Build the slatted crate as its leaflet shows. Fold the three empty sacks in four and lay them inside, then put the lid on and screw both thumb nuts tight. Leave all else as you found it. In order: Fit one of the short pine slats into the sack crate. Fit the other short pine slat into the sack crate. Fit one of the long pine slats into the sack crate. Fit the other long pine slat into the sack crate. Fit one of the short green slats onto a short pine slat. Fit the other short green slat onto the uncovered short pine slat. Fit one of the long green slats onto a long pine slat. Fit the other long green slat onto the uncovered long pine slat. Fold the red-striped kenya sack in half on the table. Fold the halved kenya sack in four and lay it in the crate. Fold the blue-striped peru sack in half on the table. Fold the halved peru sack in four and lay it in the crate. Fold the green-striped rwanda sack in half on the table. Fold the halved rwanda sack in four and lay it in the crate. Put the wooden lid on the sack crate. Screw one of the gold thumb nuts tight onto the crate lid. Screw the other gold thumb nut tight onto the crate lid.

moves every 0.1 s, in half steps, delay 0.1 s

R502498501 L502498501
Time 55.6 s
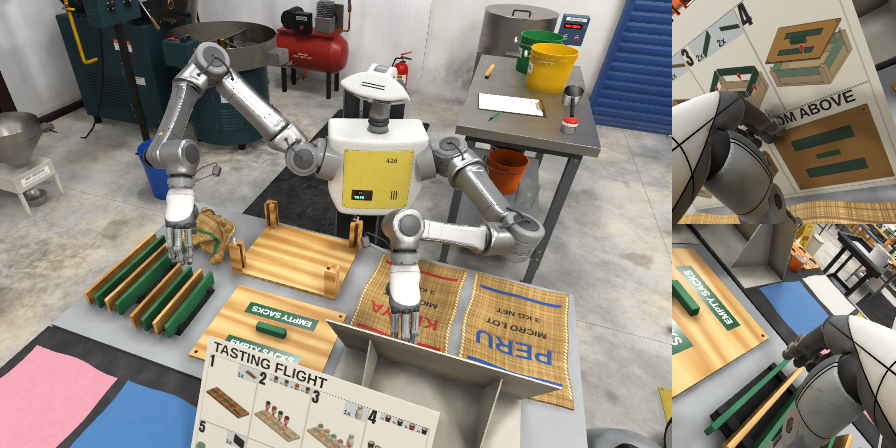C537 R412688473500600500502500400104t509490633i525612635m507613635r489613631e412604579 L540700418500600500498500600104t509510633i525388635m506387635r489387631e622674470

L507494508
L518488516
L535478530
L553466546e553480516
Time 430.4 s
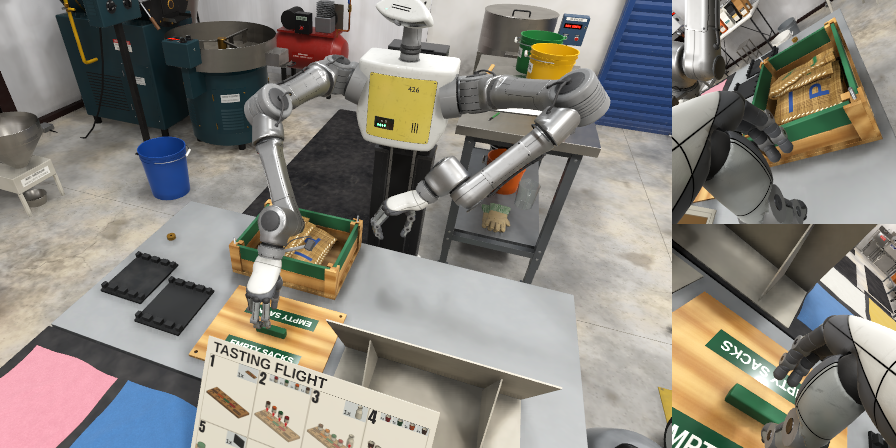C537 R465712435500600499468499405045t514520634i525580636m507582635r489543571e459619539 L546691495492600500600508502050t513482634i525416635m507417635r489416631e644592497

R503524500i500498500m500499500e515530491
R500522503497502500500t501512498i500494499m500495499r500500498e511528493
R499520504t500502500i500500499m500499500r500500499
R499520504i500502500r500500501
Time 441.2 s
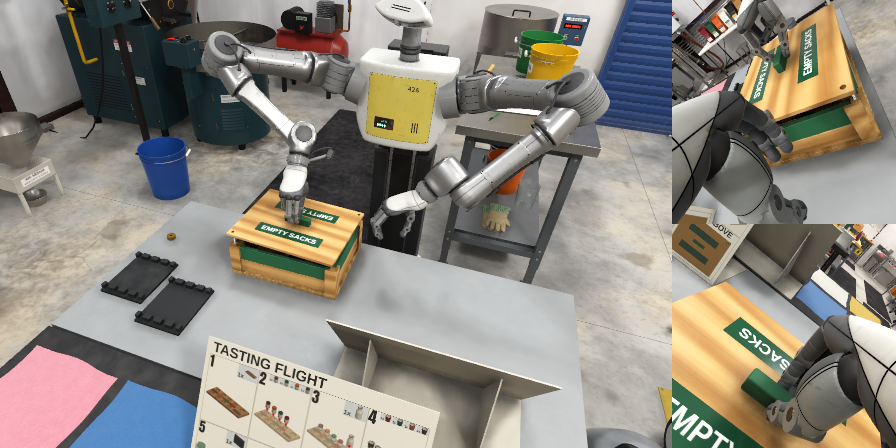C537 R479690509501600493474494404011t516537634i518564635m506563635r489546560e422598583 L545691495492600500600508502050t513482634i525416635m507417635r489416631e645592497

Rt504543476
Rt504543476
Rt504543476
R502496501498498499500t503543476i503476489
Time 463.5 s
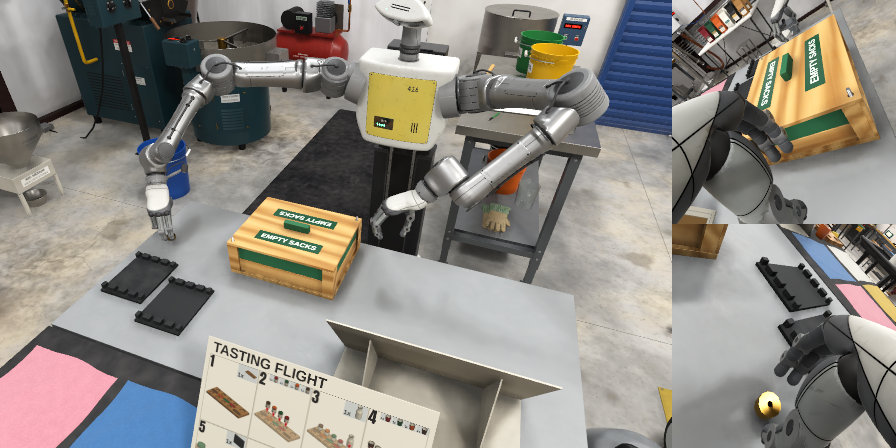C537 R374721530501600498519498402050t513517634i526584635m507584635r489543571e410623615 L545690495492600500600508502050t513482634i525416635m507417635r489416631e645592497

R503520502
R503514502
R502506501e501518498
R502502501
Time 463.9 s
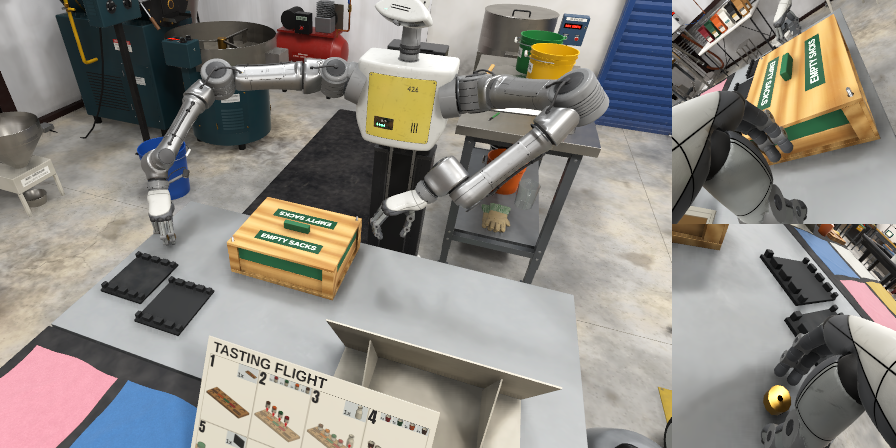C537 R374725530501600498519498402050t513517634i526584635m507584635r489543571e410626614 L545691495492600500600508502050t513482634i525416635m507417635r489416631e645592497

hold
R504498501
hold
Rt500502500i500498500m500498500
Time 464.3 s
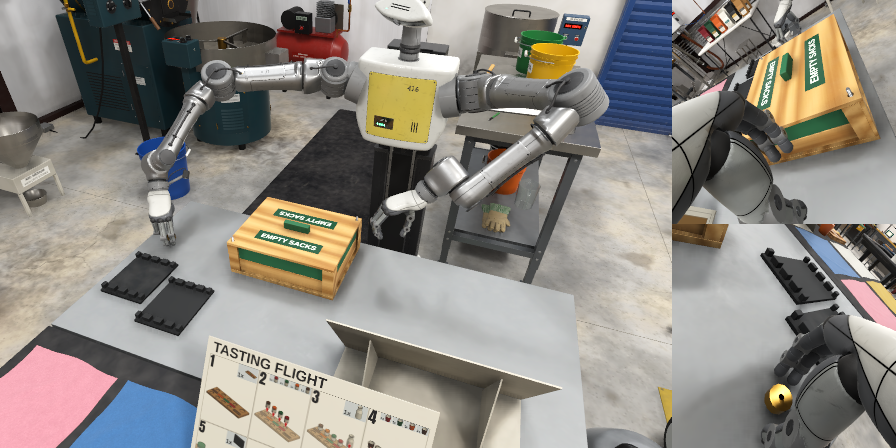C537 R374726530501600498519498402050t513517634i526584635m507584635r489543571e410628614 L545691495492600500600508502050t513482634i525416635m507417635r489416631e645592497

Rt501505500i500495500m500495500
Rm500495500
Rt501504500i500495500m500495500
Rt501504500i500495500m500495500
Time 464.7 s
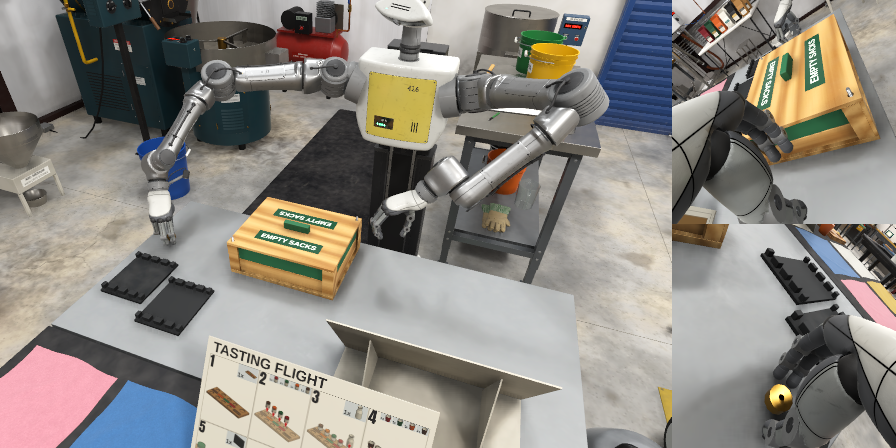C537 R374726530500600498519498402042t514522634i526580635m507580635r489543571e410628614 L545691495492600500600508502050t513482634i525416635m507417635r489416631e645592497

Ri500495500m500495500
Rt501503500i500495500m500495500
Rt501503500i500495500m500495500
Rt501504500i500495500m500495500
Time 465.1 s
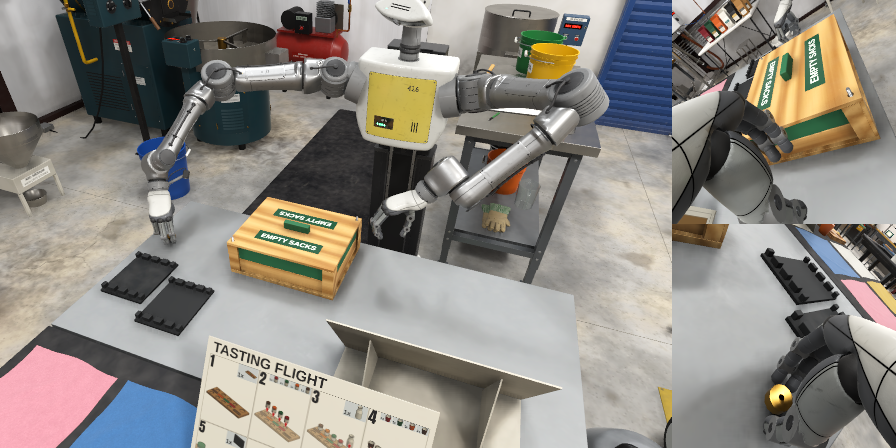C537 R374726530500600498519498402032t514525634i526573635m507573636r489543571e410628614 L545691495492600500600508502050t513482634i525416635m507417635r489416631e645592497

Ri500495500m500495500
Rt501504500i500494500m500495500
Rt501504500i500494500m500494500
Rt500499500i499494500m500494500
